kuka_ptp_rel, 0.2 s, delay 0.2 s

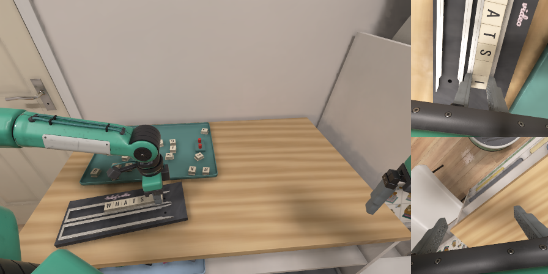R joints 107 52 -89 123 -73 97 -108, 454 -211 231, 0 0 -100, 0 100 0, 110. L joints 106 72 -119 132 84 -76 7, 410 328 39, 0 0 -100, 79 61 0, 25. Torso joints 591. Base. Head 25 38. Camera 133 37 556, 72 33 -61, 42 -91 0

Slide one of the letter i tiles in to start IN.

L: PTP_REL {A1 0.30, A2 0.09, A3 0.23, A4 0.10, A5 0.38, A6 -0.36, A7 -0.06}
L: GRIP(39.7)
